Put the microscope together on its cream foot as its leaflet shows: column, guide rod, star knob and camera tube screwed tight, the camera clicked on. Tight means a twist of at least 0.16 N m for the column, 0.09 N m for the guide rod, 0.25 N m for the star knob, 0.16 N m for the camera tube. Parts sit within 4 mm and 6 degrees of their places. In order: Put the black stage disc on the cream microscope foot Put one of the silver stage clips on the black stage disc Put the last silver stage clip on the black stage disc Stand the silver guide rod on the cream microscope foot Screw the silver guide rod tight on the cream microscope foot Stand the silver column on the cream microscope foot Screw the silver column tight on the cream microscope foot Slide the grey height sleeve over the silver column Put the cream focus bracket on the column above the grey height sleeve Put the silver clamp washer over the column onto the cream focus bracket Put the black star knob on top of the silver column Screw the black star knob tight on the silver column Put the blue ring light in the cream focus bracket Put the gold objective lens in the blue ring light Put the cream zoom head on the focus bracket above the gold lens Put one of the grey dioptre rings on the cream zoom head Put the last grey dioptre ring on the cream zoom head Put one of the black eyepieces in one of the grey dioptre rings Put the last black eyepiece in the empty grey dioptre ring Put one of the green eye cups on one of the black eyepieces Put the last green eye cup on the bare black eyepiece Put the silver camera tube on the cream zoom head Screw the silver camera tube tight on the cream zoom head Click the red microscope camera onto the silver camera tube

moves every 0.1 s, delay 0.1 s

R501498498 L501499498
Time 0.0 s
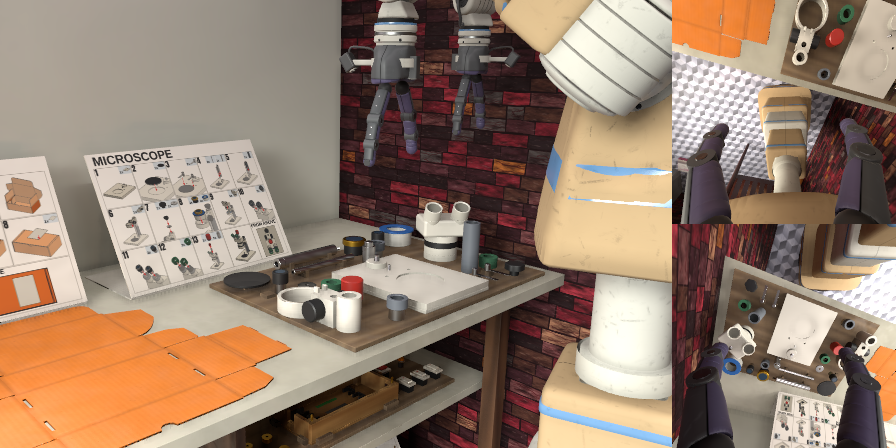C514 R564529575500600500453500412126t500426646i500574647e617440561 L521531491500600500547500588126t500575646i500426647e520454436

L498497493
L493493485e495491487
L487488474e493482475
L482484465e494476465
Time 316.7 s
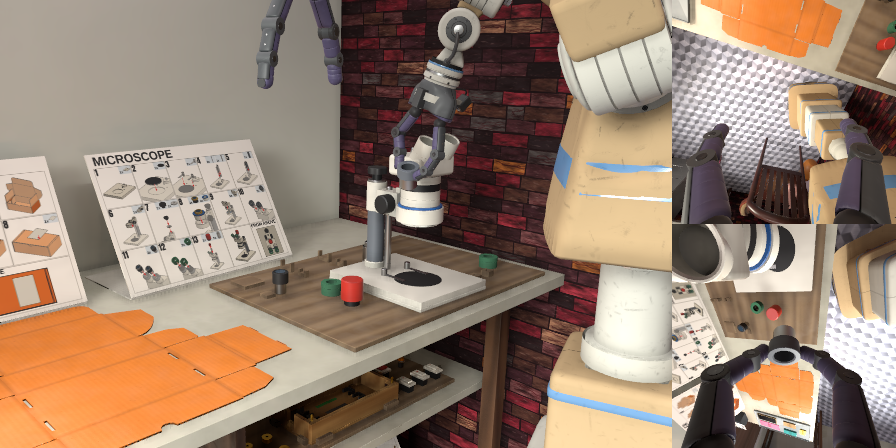C514 R532541530472595510563526427031t500476646i500524646e584452561 L492503436500600500545500589126t500575646i500426647e528435393

R534462520507465491500e540482514
R532468522507465491500e537487513
R529473522507464491500e532490510
R525480522506464490500e525494508
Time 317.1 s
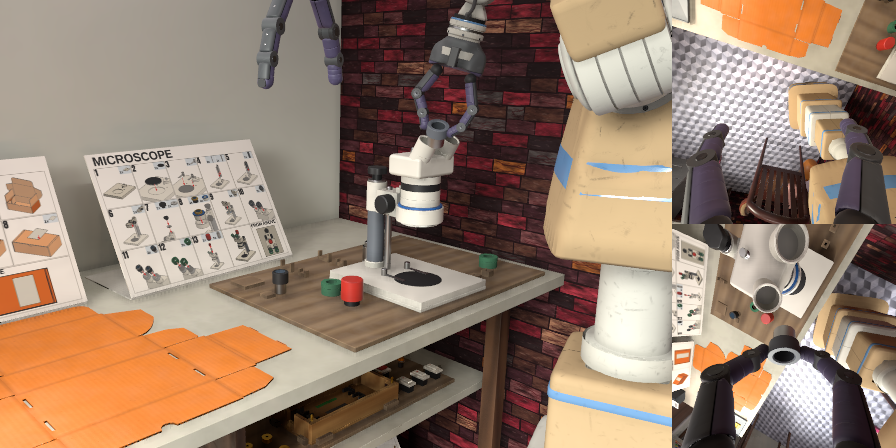C514 R545525538479597508592523469031t500476646i500524646e601443567 L492503437500600500545500589126t500575646i500426647e528435393

R520486522505464490500e520497507
R518490522504464491500e516499506
R516493522504465492500e513499505
R515493520503466493500e511499503
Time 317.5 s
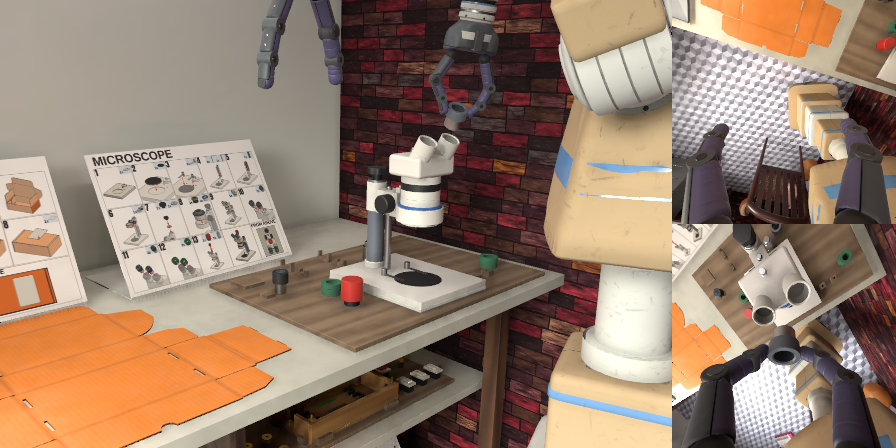C514 R554519548487599507597511520031t500476646i500524646e610442571 L492504437500600500545500589126t500575646i500426647e528435393

R513494518502469493500
R509499517502475494500
R504507516501481496500
R499514514501488498500
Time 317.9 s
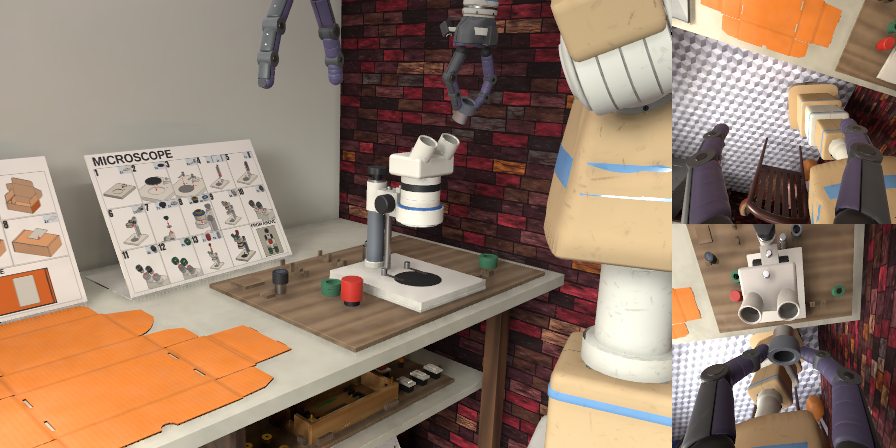C514 R559518555494600505580502559031t500476646i500524646e615442572 L492503437500600500545500589126t500575646i500426647e528435393

R496516510
R497512506
R499505502
hold
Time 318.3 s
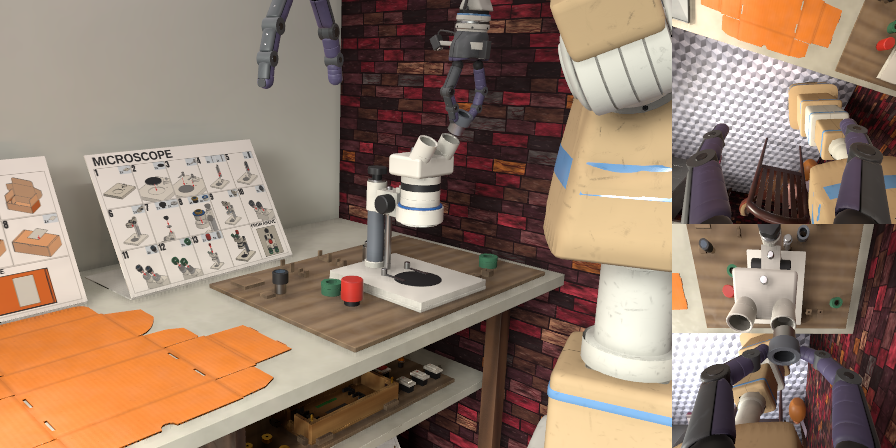C514 R558524560495600505574500568031t500476646i500524646e613445575 L492503437500600500545500589126t500575646i500426647e528435393

hold
R501499499
R500500499
R499502499500500499500
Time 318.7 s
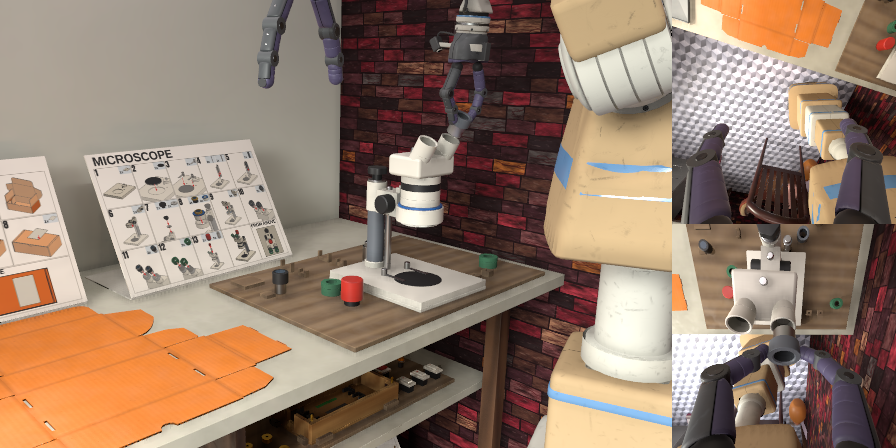C514 R558524560495600505574500567031t500476646i500524646e613445575 L492503437500600500545500589126t500575646i500426647e528435393

R499503499
R499503500
R499503500
R499503501
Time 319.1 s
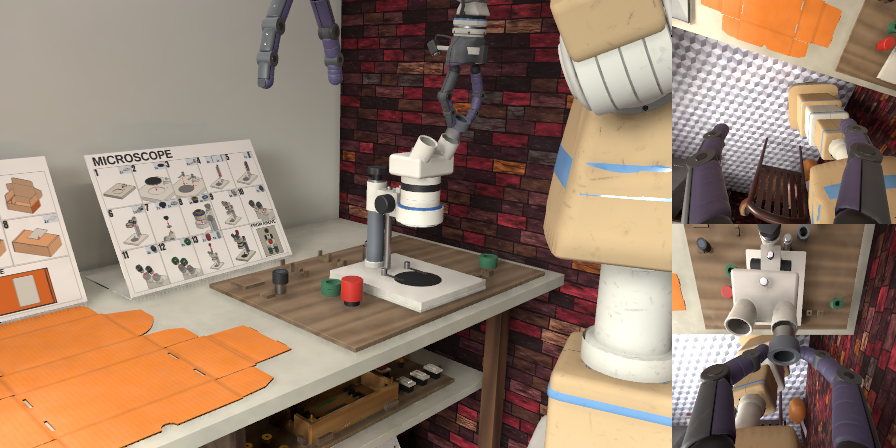C514 R557526560496600505574499567031t500476646i500524646e611445575 L492503437500600500545500589126t500575646i500426647e528435393

R499503501
R499503501
R499503501
R499504501
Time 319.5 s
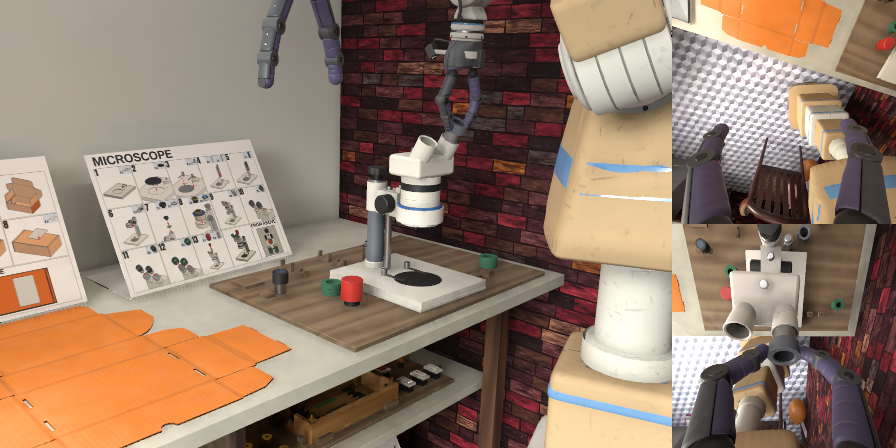C514 R556527561496600505574499567031t500476646i500524646e610446576 L492503437500600500545500589126t500575646i500426647e528435393

R499504501
R499503501
R499503501
R499503501
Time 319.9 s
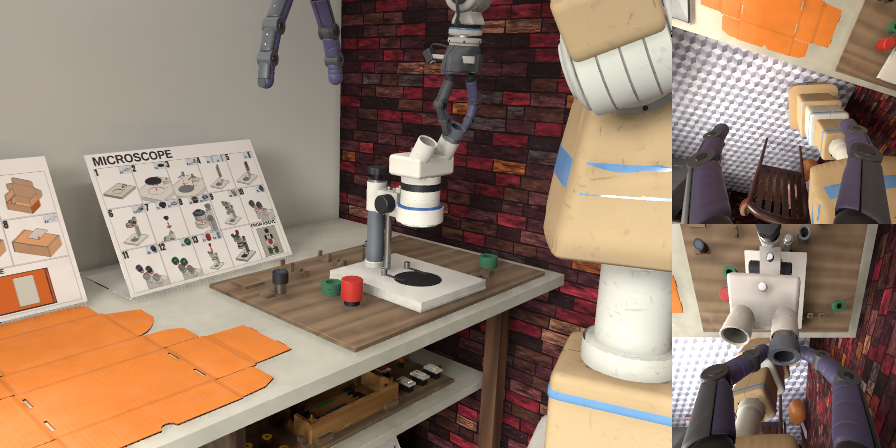C514 R555529562496600505574499567031t500476646i500524646e609447576 L492503437500600500545500589126t500575646i500426647e528435393

R500503501
R500503501
R500502501
hold
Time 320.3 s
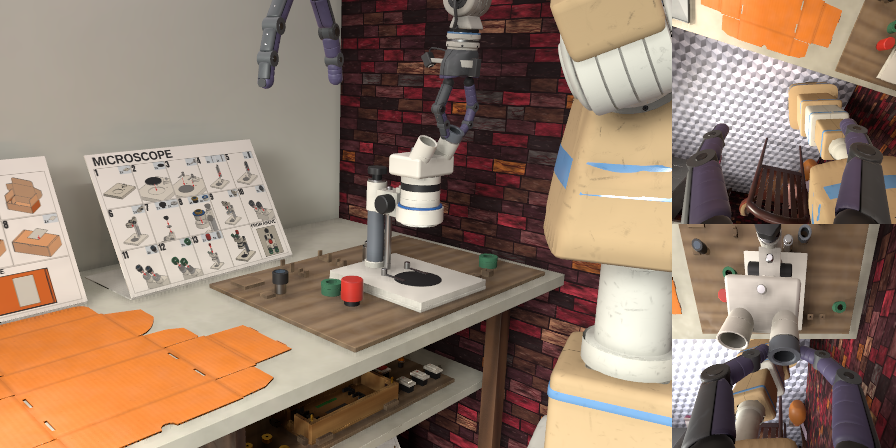C514 R555531563496600505574499568031t500476646i500524646e608448577 L492503437500600500545500589126t500575646i500426647e528435393

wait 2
Rt500513496i500481494
Rt500504499i500493499
Rt500499500i500501500
Rt500497500i500503500
Rt500495500i500505500
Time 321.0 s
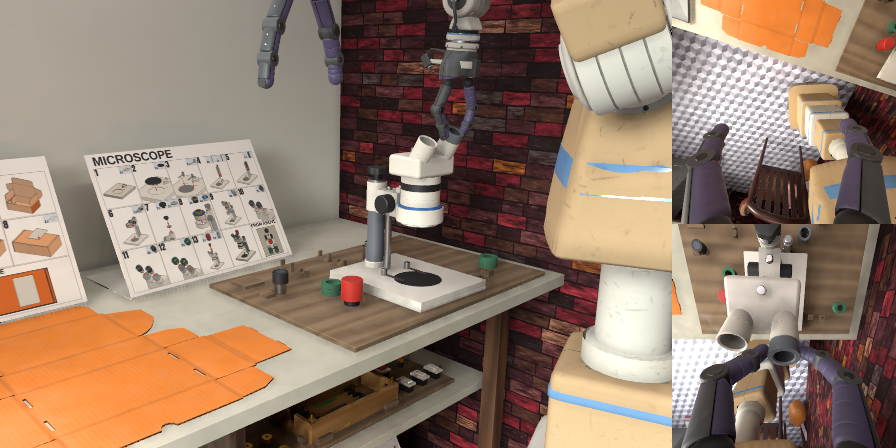C514 R554531563496600505574499567033t500475646i500525647e608448577 L492503437500600500545500589126t500575646i500426647e528435393

Rt500492500i500508500
Rt500494500i500506500
R501498499t500497500i500503500
hold
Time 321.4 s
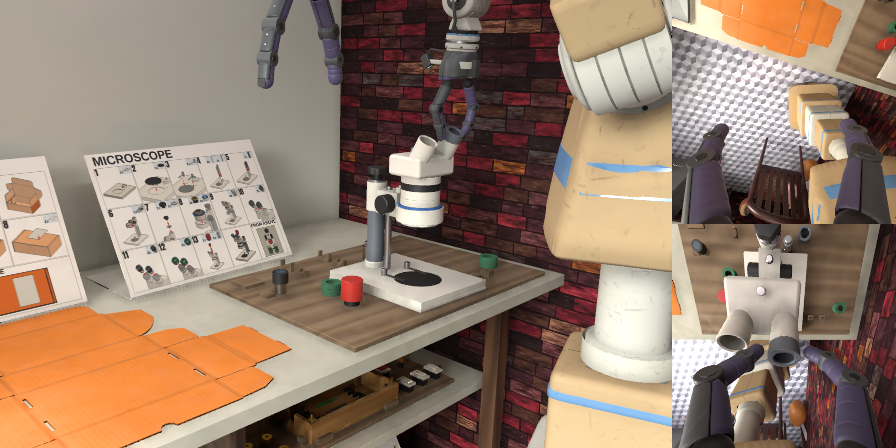C514 R554532563496600505574499567048t500468646i500532647e608448577 L492503437500600500545500589126t500575646i500426647e528435393

hold
R502497499
R504491496
R506484494
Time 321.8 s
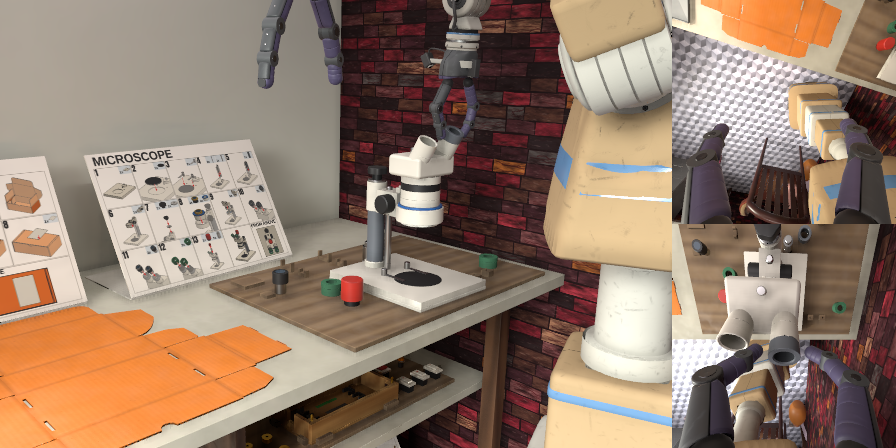C514 R554531563496600505574499567049t500467646i500532647e608448577 L492503437500600500545500589126t500575646i500426647e528435393

R507475492
R506470493e508485487
R504472495
R503479497
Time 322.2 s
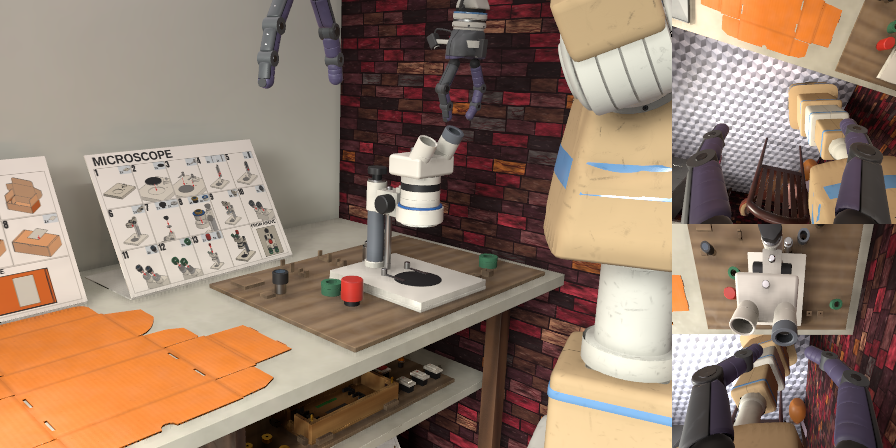C514 R556521560495600506574500567049t500467646i500532647e612444574 L492503437500600500545500589126t500575646i500426647e528435393

R501488499
hold
hold
hold
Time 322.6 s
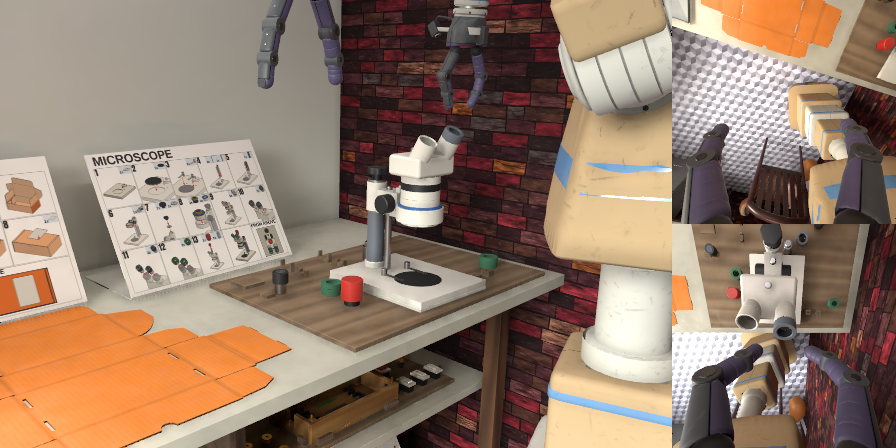C514 R557517560496600505574500567049t500467646i500532647e613442572 L492503437500600500545500589126t500575646i500426647e528435393

R502499499 B501500501
B506503510
B516509525
B525514539
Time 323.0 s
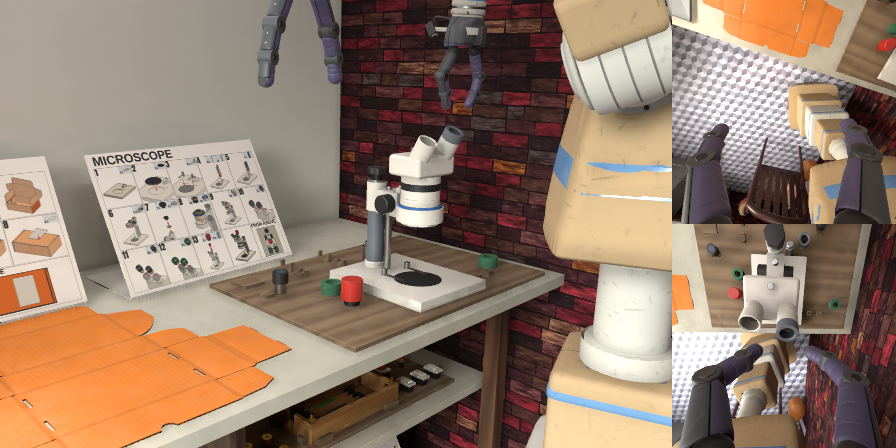C514 R554517560495600505573500569049t500467646i500532647e611442572 L492503435500600500544500590126t500575646i500426647e528435392

B529516545
B526515541
B518510527
hold
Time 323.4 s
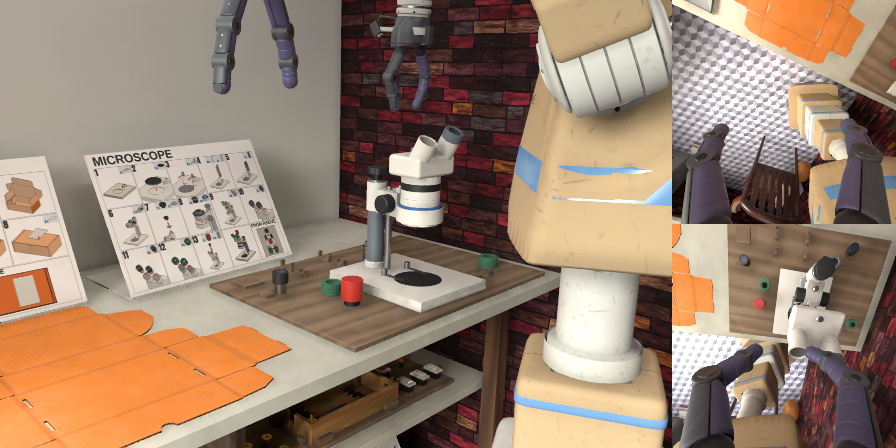C514 R529518552496600505564499577049t500467646i500532647e587442571 L481504421501600500533500594126t500575646i500426647e524435384

hold
hold
hold
hold
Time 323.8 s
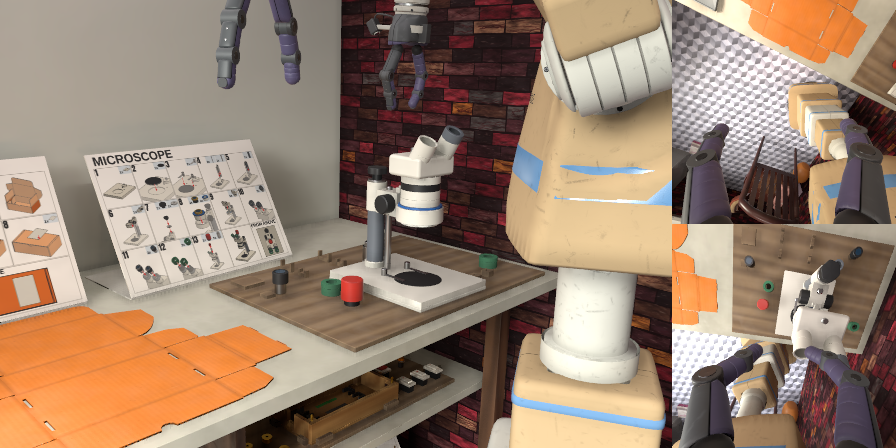C514 R529517551495600505563500577049t500467646i500532647e583442571 L483503420500600500532500595126t500575646i500426647e524435382

hold
hold
hold
hold
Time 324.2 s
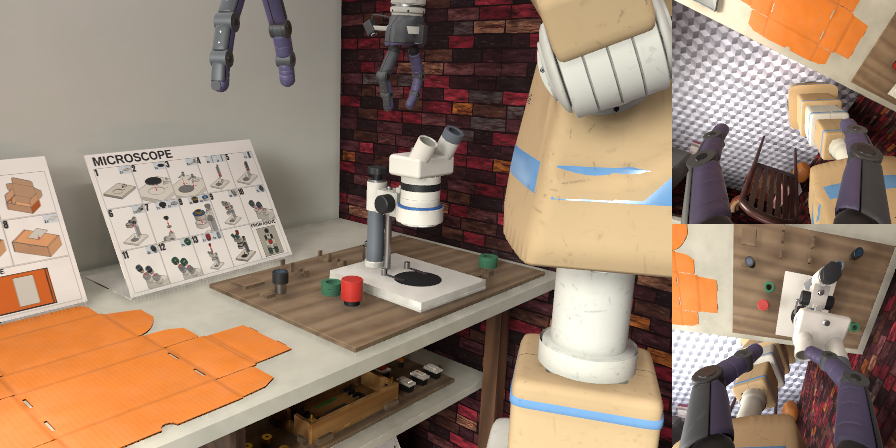C514 R528517551495600505563499577049t500467646i500532647e582442571 L482503420500600500532500595126t500575646i500426647e524435382

hold
R500504508498506501500t500498500i500502500
R500510517497513503500
R500517530494521504500
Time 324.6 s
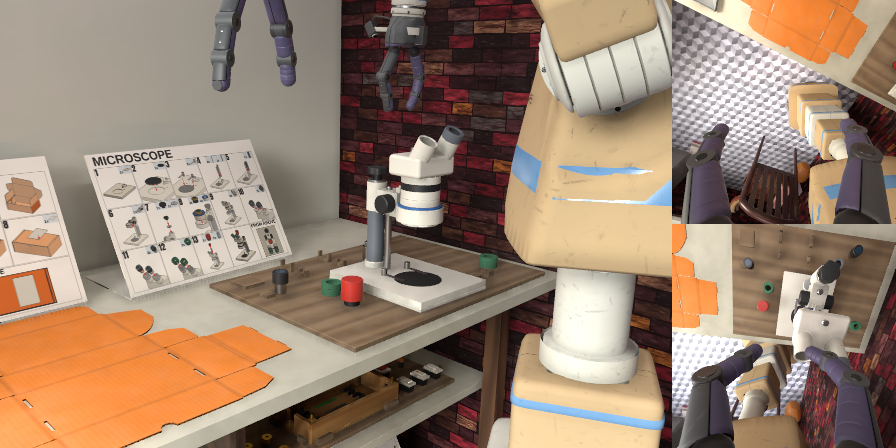C514 R528519553494600503568501574050t500466646i500533647e583442572 L482504420500600500532500595126t500575646i500426647e524435382

R500522539492527505500
R499525545490531505500
R499526546490532505500
R499526545490532504500
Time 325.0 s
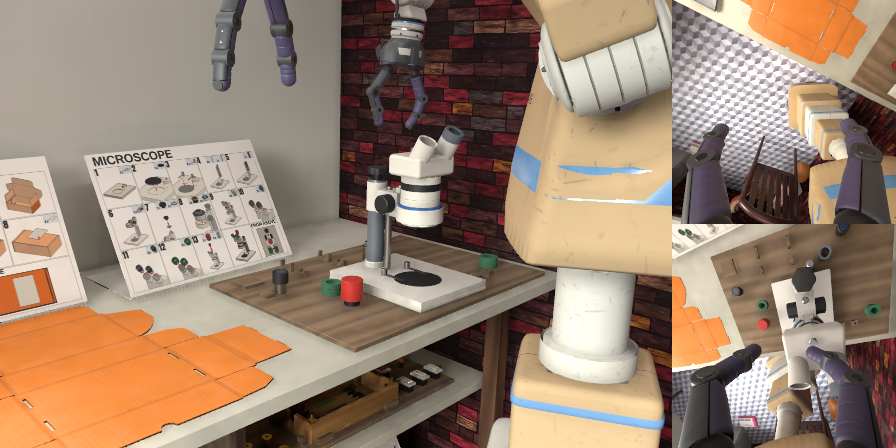C514 R527528569488599494590513542052t500465646i500534647e588452584 L482503420500600500532500595126t500575646i500426647e524435382

R499527545489532503500
R499529547489532502500
R500530547489530501500
R503532546489528501500
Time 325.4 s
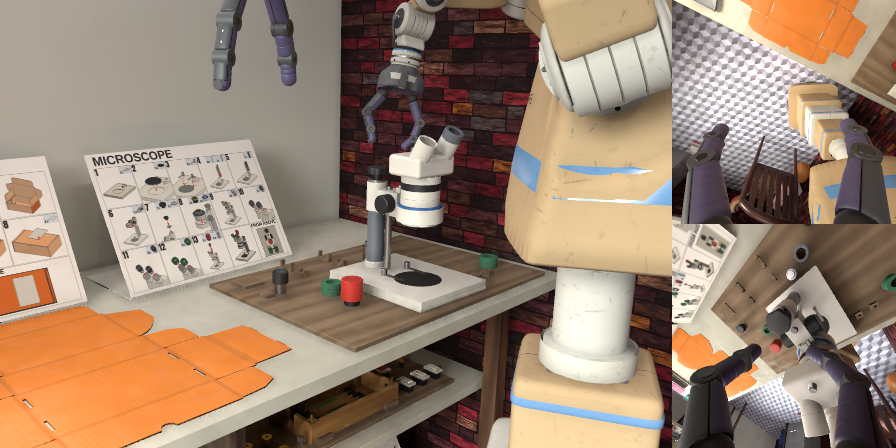C514 R526540588481597485598519497052t500465646i500534647e593466594 L482503420500600500532500595126t500575646i500426647e524435382

R505534544489526501500e503532512
R507535543490523500500e498533510
R508536542491521500500e494530507
R507539539492520500500e489528504
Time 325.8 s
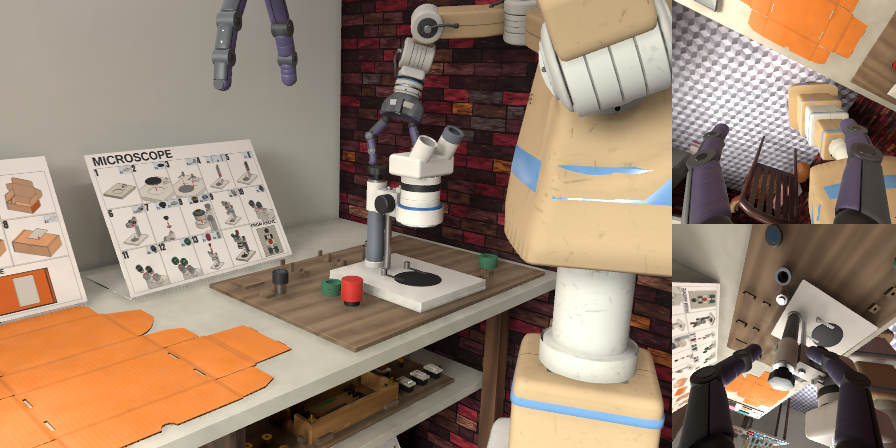C514 R528555606475594477591514461052t500465646i500534647e595478599 L482503420500600500532500595126t500575646i500426647e524435382

R506541533492518499500e483528502
R503547526492517499500
R499549518492516499500
R496548510493514499500
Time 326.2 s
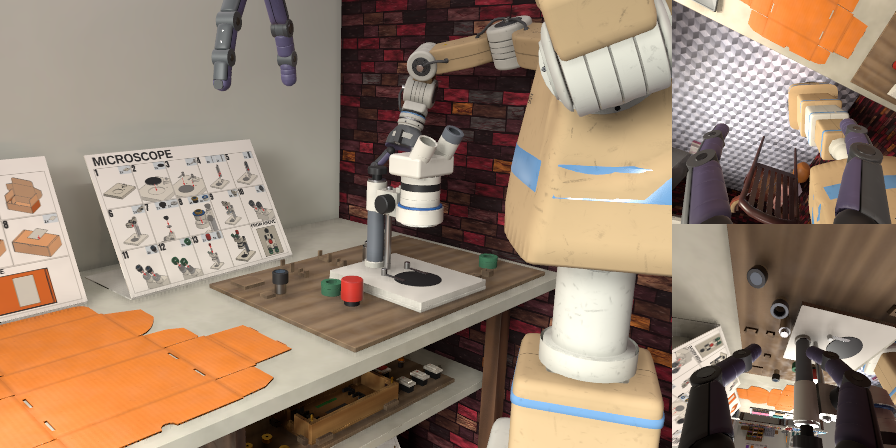C514 R529573619471592472578506438052t500465646i500534647e589490600 L482503420500600500532500595126t500575646i500426647e524435382

R495544505495512500500
R494533500497508500500
R494522497
R496512496
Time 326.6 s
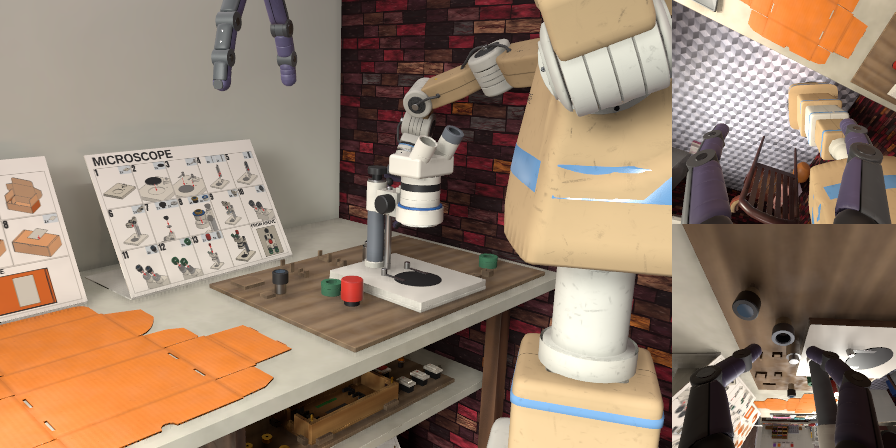C514 R528590622469590470568499427052t500465646i500534647e581502598 L482503420500600500532500595126t500575646i500426647e524435382

hold
hold
hold
hold
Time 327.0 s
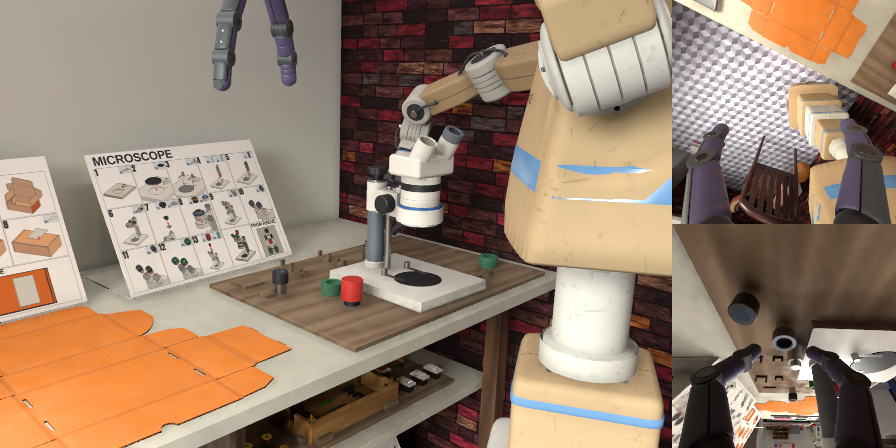C514 R527592621468590470568500427052t500465646i500534647e580505597 L482503420500600500532500595126t500575646i500426647e524435382

hold
R499497497
R499496497
hold
hold
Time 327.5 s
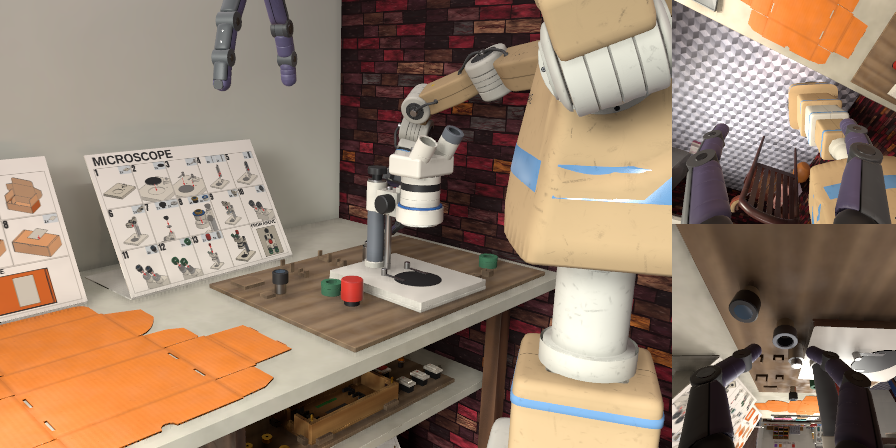C514 R526592621468590470568500427052t500465646i500534647e580504597 L482503420500600500532500595126t500575646i500426647e524435382

hold
R499504495500501500500
R498511493
R496515492
R496516492
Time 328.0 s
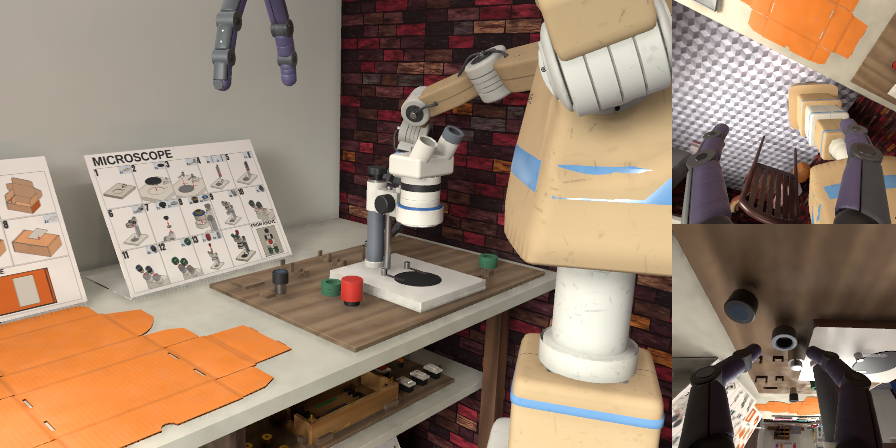C514 R526594620468590470568500426052t500465646i500534647e579506597 L482503420500600500532500595126t500575646i500426647e524435382

R495514492
R496511494
R498505496500500501500
hold
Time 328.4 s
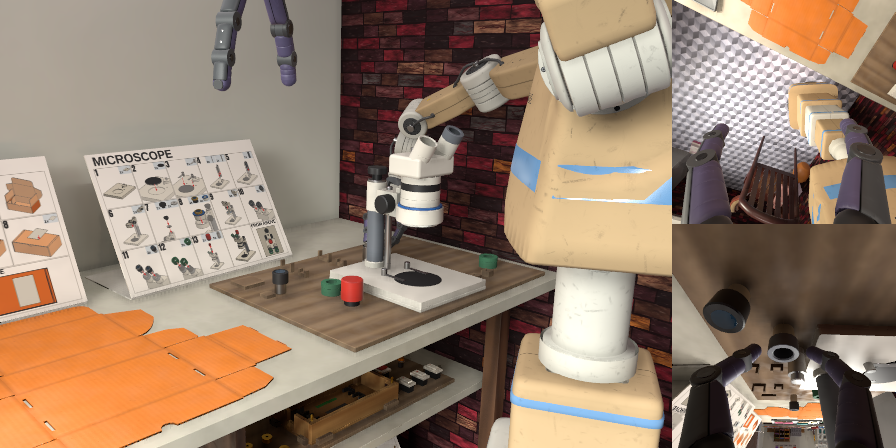C514 R523600618468590470568500426052t500465646i500534647e577510595 L482503420500600500532500595126t500575646i500426647e524435382

hold
hold
hold
Rt500505500i500495500
hold
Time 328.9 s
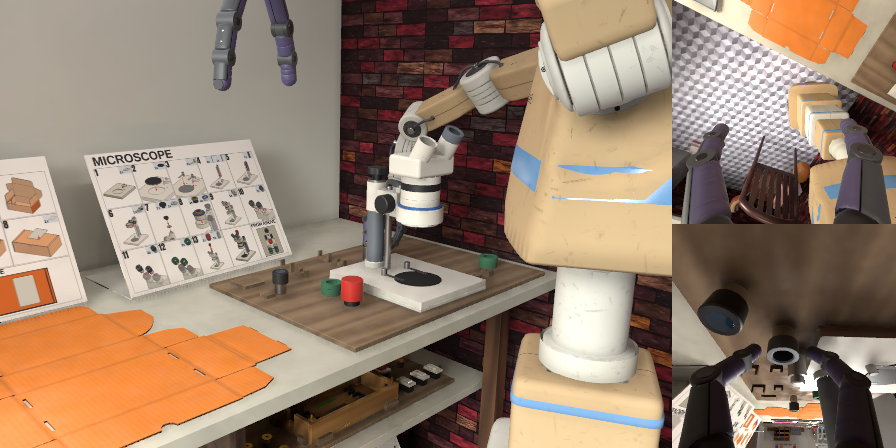C514 R523601617467590470568500426052t500465646i500534647e577511595 L482503420500600500532500595126t500575646i500426647e524435382

R501498498t500505500i500495500
Rt500505500i500495500
Rt500505500i500495500
Rt500505500i500495500
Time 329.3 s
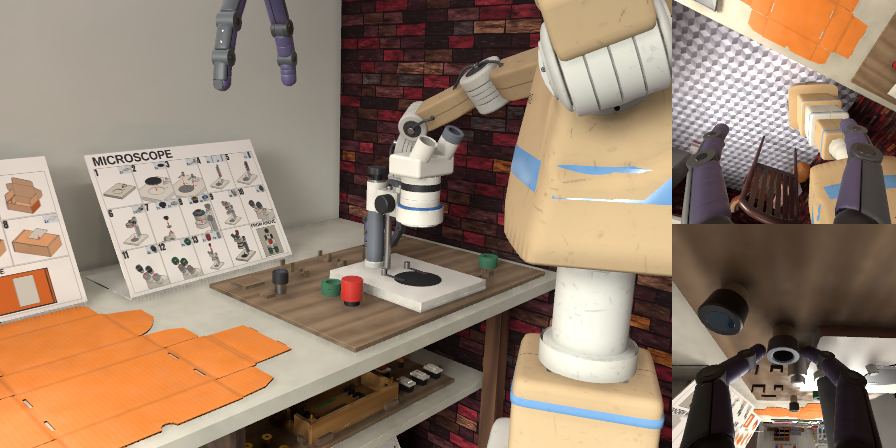C514 R523601617467590470568500426040t500471646i500529647e577511595 L482503420500600500532500595126t500575646i500426647e524435382

Rt500505500i500495500
Rt500501500i500498500
Rt500507498i500489497
Rt500513495i500480493
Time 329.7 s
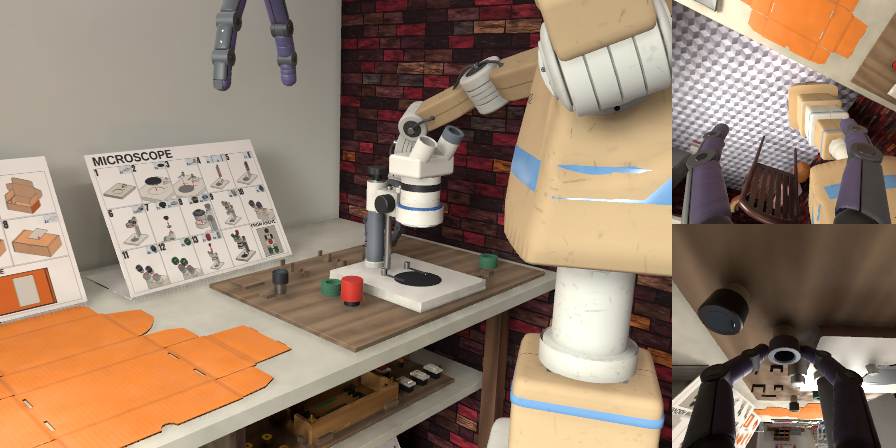C514 R523601617467590470568500426034t500475646i500526647e577511595 L482503420500600500532500595126t500575646i500426647e524435382

Rt500517494i500475490
hold
R501495498i500475491
R501487498t500517494
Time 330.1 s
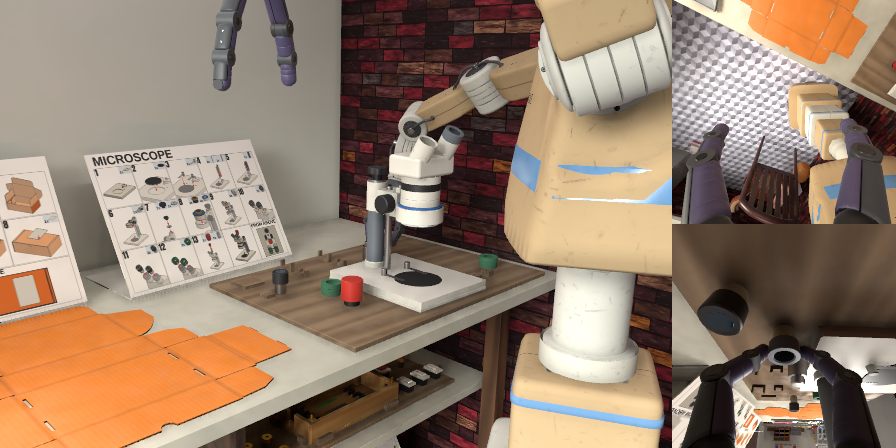C514 R523601617467590470568500426031t500476646i500524646e577511595 L482503420500600500532500595126t500575646i500426647e524435382

R500477497
R498464495502497500500
R495454492503495500500
R492446489504493500500
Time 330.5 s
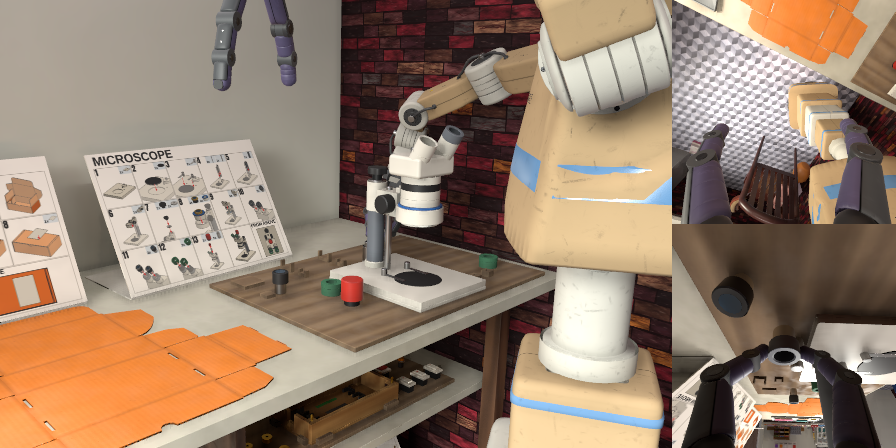C514 R523593617468590471568501427031t500476646i500524646e580505597 L482503420500600500532500595126t500575646i500426647e524435382

R491443487504492500500
R491444487505491500500
R490443487505491500500
R490442487505491500500
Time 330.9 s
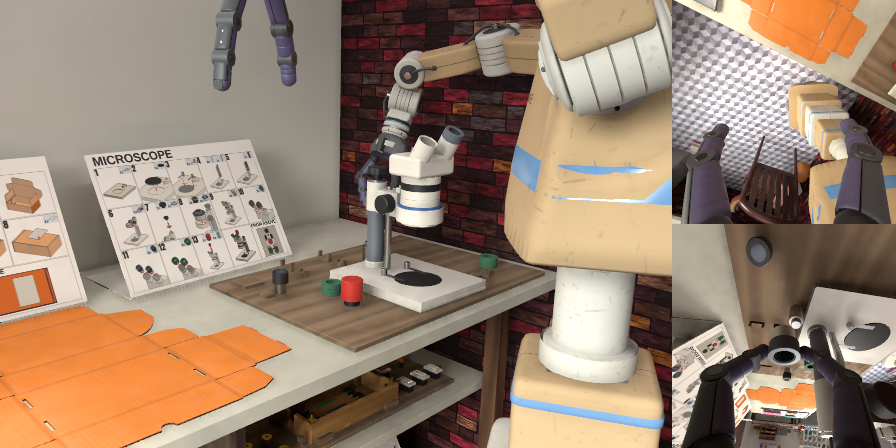C514 R519572613470592474576506435031t500476646i500524646e583492598 L482503420500600500532500595126t500575646i500426647e524435382

R490443487504491500500
R490443486504490500500
R490442484505489500500e482462482
R495444479507487499500e490460481
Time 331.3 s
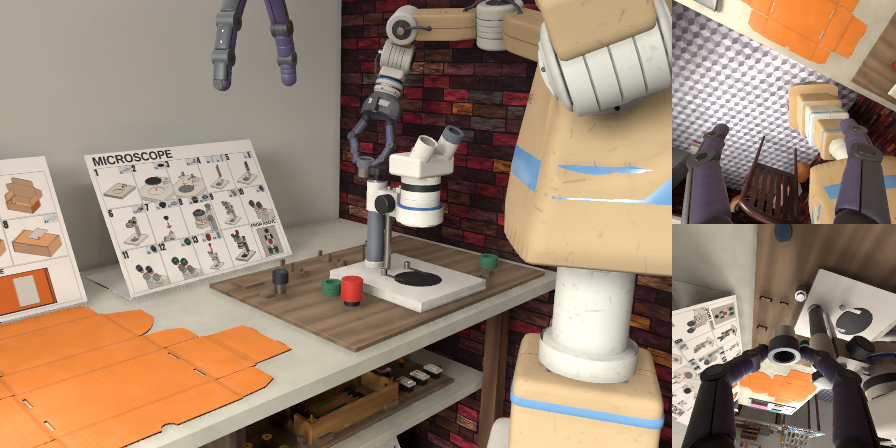C514 R515549609472593476583511445031t500476646i500524646e580479595 L482503420500600500532500595126t500575646i500426647e524435382

R502447472509483499500e499460482
R512457463511478499500e511465487
R519467457513474499500e518469490
R526475452513471498500e521472490
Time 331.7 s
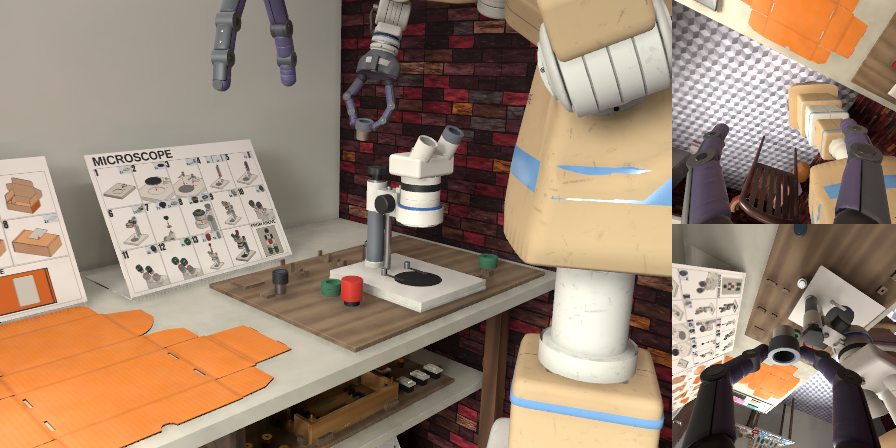C514 R515529599477596482593516468031t500476646i500524646e582464589 L482503420500600500532500595126t500575646i500426647e524435382

R529482450512470496500
R530486449512469495500
R530487449511469495500e509478486
R530487449510468494500e507474480
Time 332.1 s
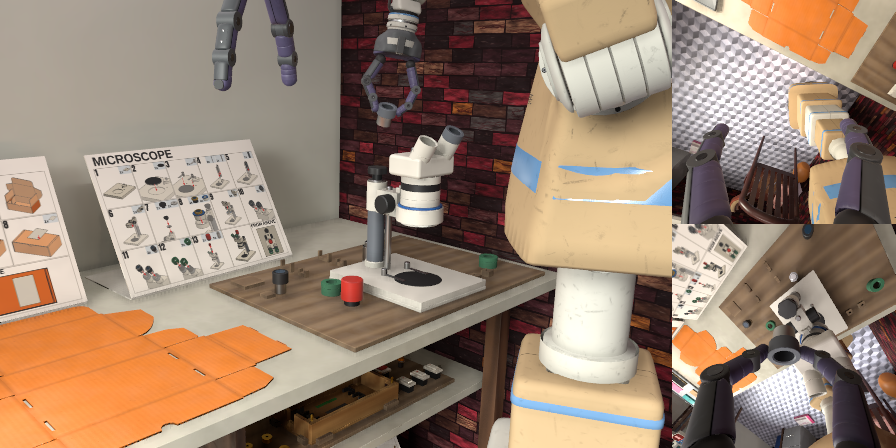C514 R526521580486599493598515510031t500476646i500524646e590454586 L482503420500600500532500595126t500575646i500426647e524435382

R530487449509469493500e503474477
R530488450509468492500
R528491453508469492500
R525496459507471491500
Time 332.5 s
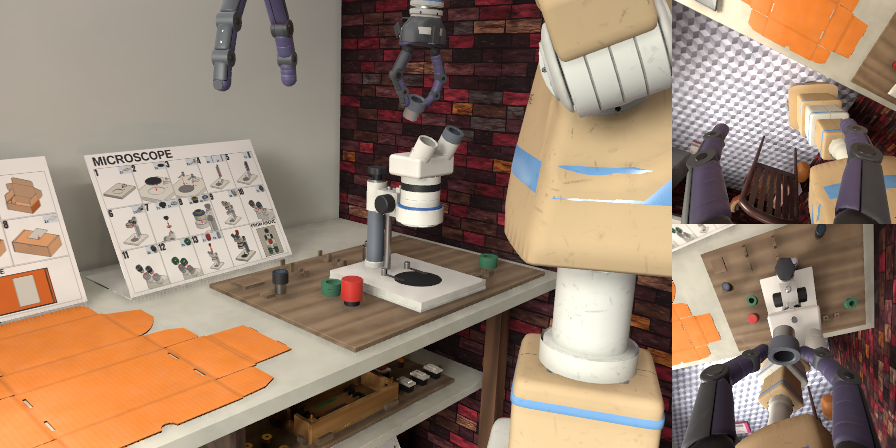C514 R538517561494600504585503552031t500476646i500524646e593444578 L482503420500600500532500595126t500575646i500426647e524435382

R520501468505476492500
R511509480503482493500
R504516489501487495500
R499518498500493497500
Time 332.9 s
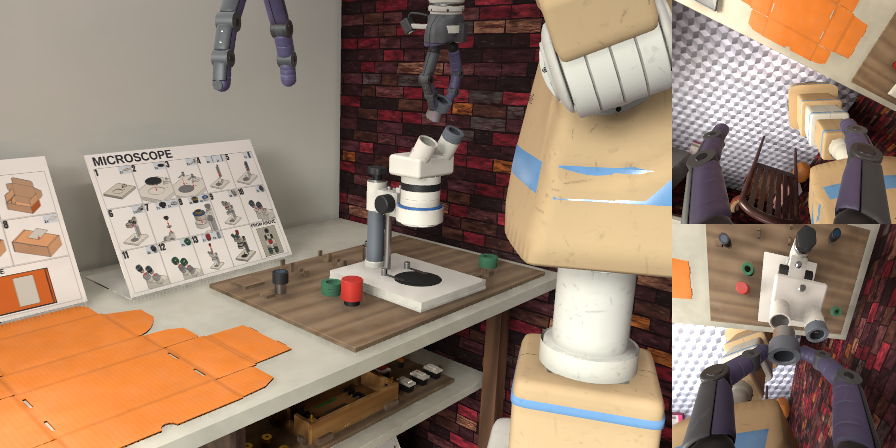C514 R546517549502599513562489578031t500476646i500524646e591439571 L482503420500600500532500595126t500575646i500426647e524435382

R497516503
R498509503
R500503501
hold
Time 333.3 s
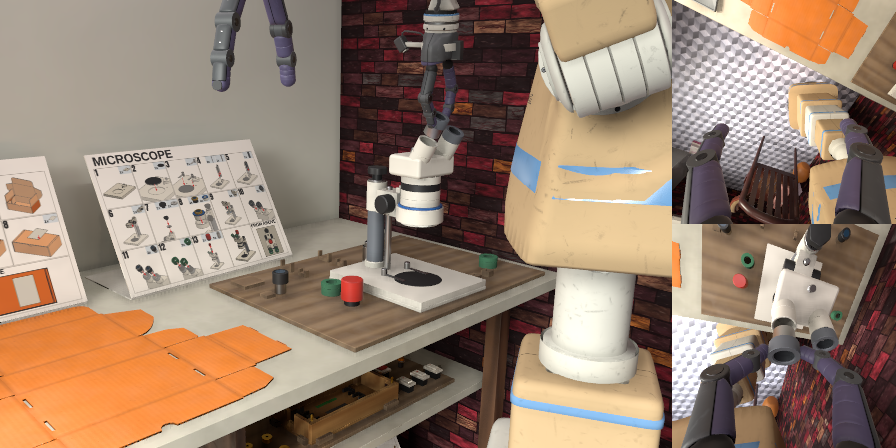C514 R545524549504599514557487581031t500476646i500524646e586441572 L482503420500600500532500595126t500575646i500426647e524435382

hold
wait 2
R501499500
hold
R502499500
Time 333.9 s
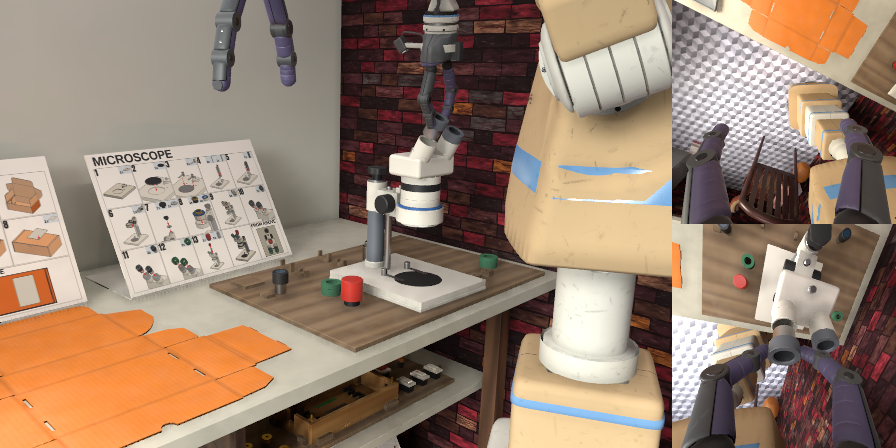C514 R545524549503599513557487581031t500476646i500524646e586441572 L482503420500600500532500595126t500575646i500426647e524435382

R502499500
hold
hold
R500500500
R500502500
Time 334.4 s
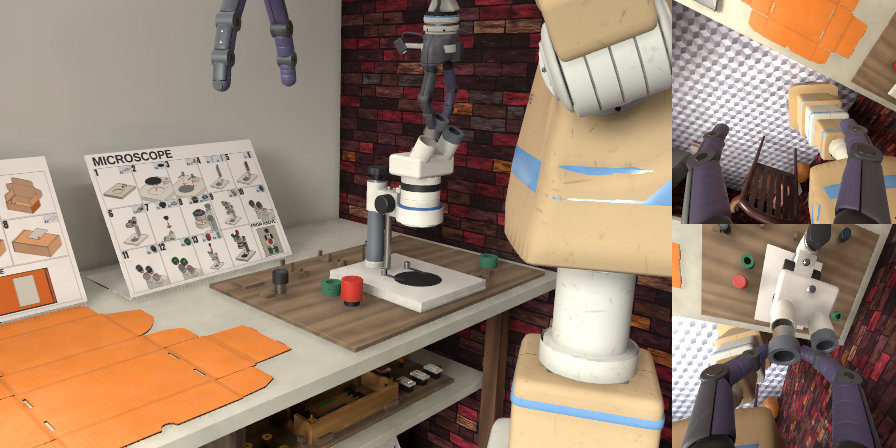C514 R545524549503599513557487581031t500476646i500524646e586441572 L482503420500600500532500595126t500575646i500426647e524435382

R499504500
R499504500
R499504501e497500498
R500504501
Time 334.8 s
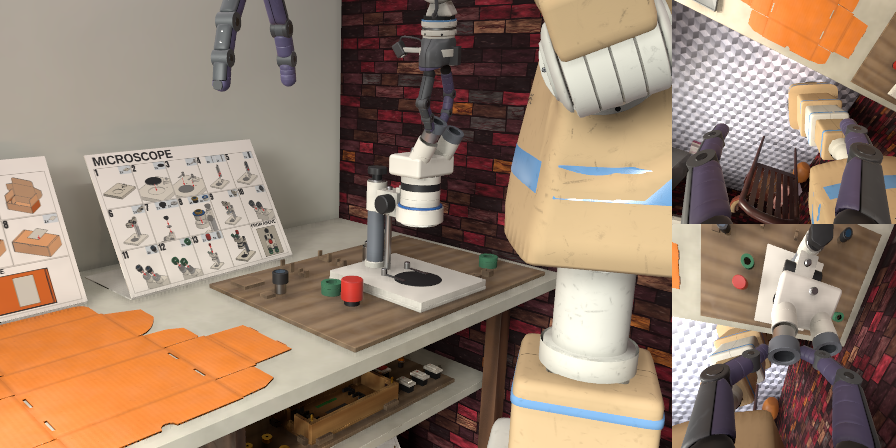C514 R544526550504599513557487581031t500476646i500524646e585442573 L482503420500600500532500595126t500575646i500426647e524435382

R500504501
R499503502
R499503502
R499504502
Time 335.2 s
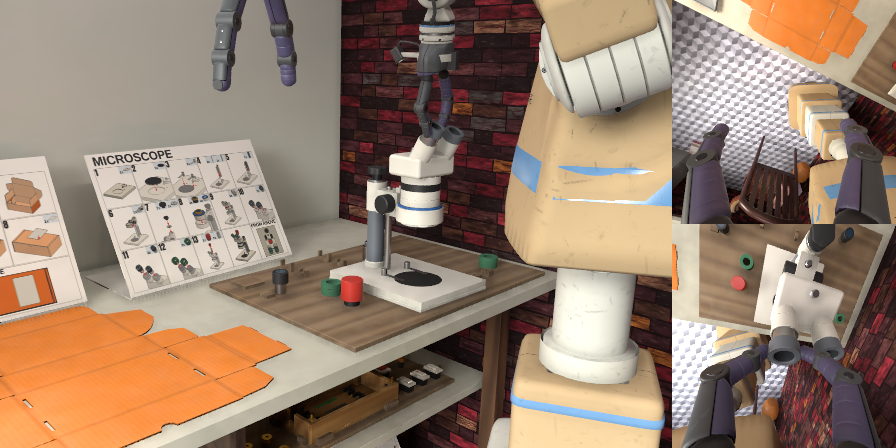C514 R544528551503599513557487581031t500476646i500524646e584442573 L482503420500600500532500595126t500575646i500426647e524435382

R499504501
R499504501
R499504502
R500504502
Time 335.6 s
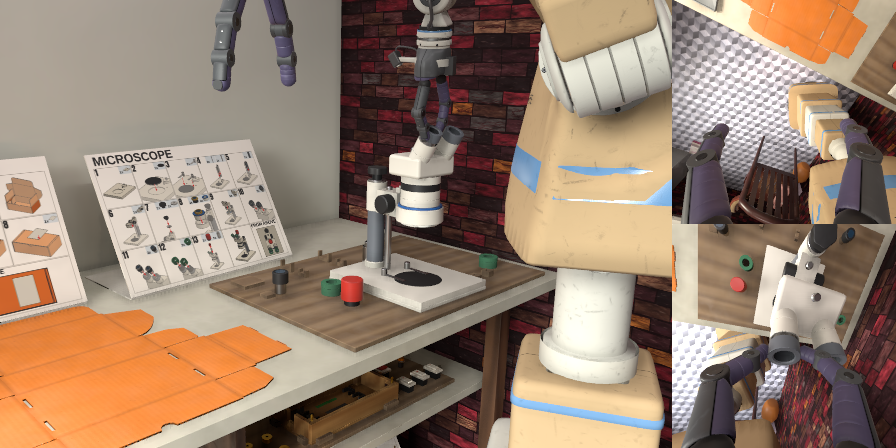C514 R543531551504599513557487581031t500476646i500524646e583443573 L482503420500600500532500595126t500575646i500426647e524435382

R500502501
hold
hold
Rt500513496i500481494
Rt500504499i500493499
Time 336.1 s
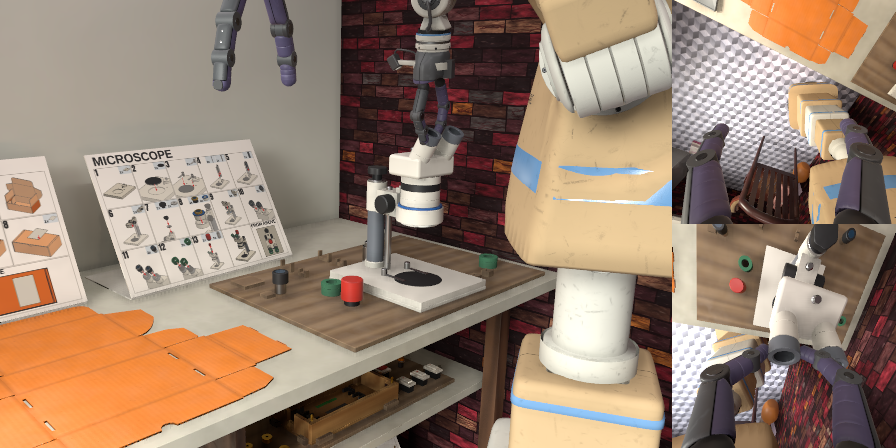C514 R542532552503599513557487581031t500476646i500524646e582444574 L482503420500600500532500595126t500575646i500426647e524435382

Rt500499500i500501500
Rt500497500i500503500
Rt500495500i500505500
Rt500492500i500507500
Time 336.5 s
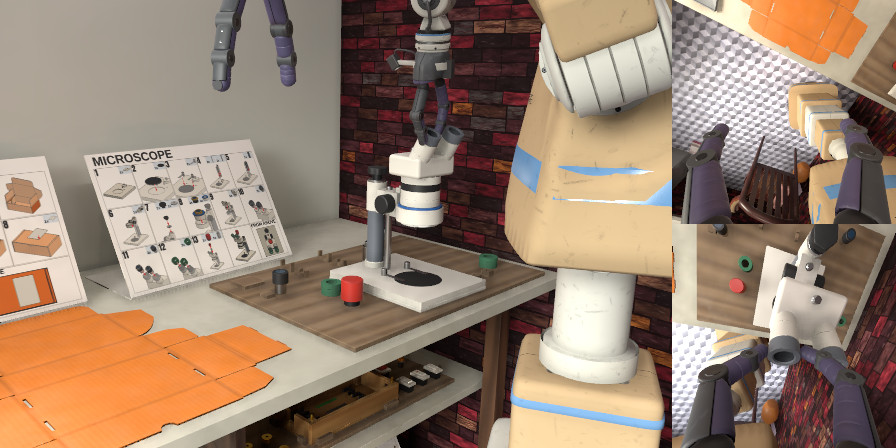C514 R542532552503599514557487581037t500473646i500526647e582444574 L482503420500600500532500595126t500575646i500426647e524435382

Rt500494500
Rt500497500
Ri500501500
R501498499
R502496499
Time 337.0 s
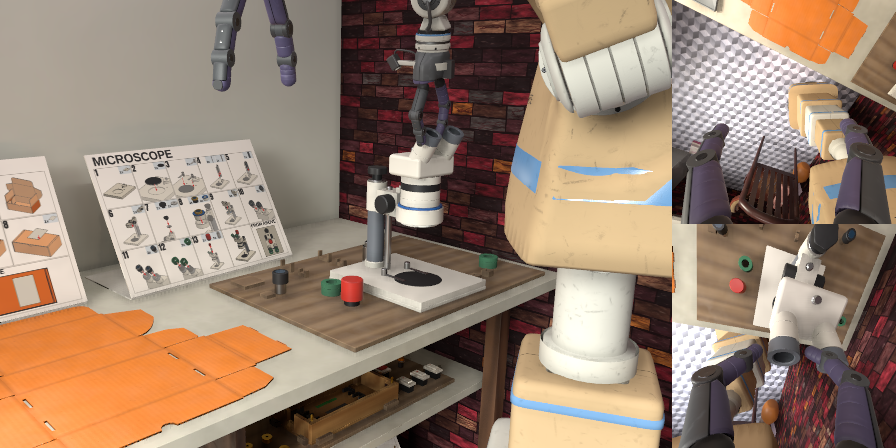C514 R542532552503599513557487581049t500467646i500532647e582444574 L482503420500600500532500595126t500575646i500426647e524435382

R504490497
R505485495
R500484500
R492488509
